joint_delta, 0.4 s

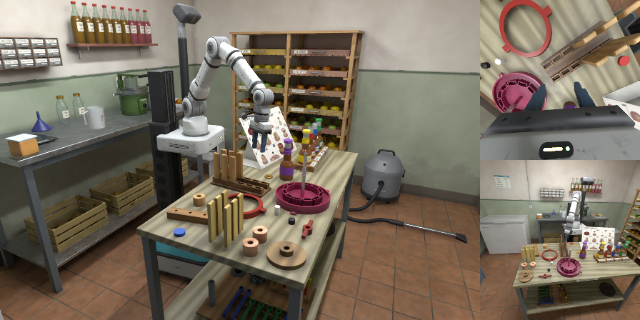R joints 31 33 94 -6 54 -77, 535 -303 207, -6 -6 -100, -76 64 0, 56. Torso joints 518. Base. Camera 902 -1566 647, -32 88 -35, 94 34 0

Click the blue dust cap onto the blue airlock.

R592549460475470325500 B500500500
